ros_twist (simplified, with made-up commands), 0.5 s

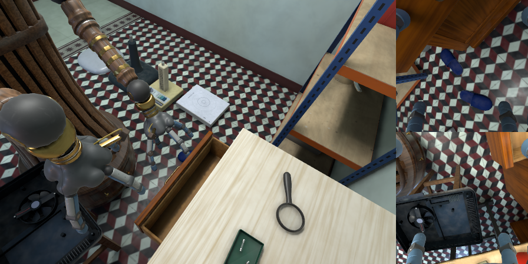R 570 -131 248, 4 6 -100, 44 -90 -4, 195, tips 0 -110 179, 109 0 179, 0 109 179, -109 0 179. L 578 169 16, 62 -7 -78, -11 -99 0, 195, tips 0 109 179, 102 1 182, 0 -110 179, -110 0 179. Camera 856 -187 808, -25 51 -82, 82 56 10

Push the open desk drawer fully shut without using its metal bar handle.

right_twist: {linear: {x: -0.001, y: 0.001, z: 0.000}, angular: {x: 0.00, y: 0.00, z: 0.00}}
right_gripper: {position: 0.195}
right_thumb: {thumb_x: 0.000, thumb_y: 0.000, thumb_z: 0.000}
right_index: {index_x: 0.000, index_y: 0.000, index_z: 0.000}
right_middle: {middle_x: 0.000, middle_y: 0.000, middle_z: 0.000}
right_ring: {ring_x: 0.000, ring_y: 0.000, ring_z: 0.000}
left_twist: {linear: {x: 0.203, y: 0.000, z: -0.011}, angular: {x: -0.01, y: -0.11, z: 0.00}}
left_gripper: {position: 0.195}
left_thumb: {thumb_x: 0.000, thumb_y: 0.000, thumb_z: 0.000}
left_index: {index_x: 0.013, index_y: -0.002, index_z: -0.008}
left_middle: {middle_x: 0.000, middle_y: 0.000, middle_z: 0.000}
left_ring: {ring_x: 0.000, ring_y: 0.000, ring_z: 0.000}
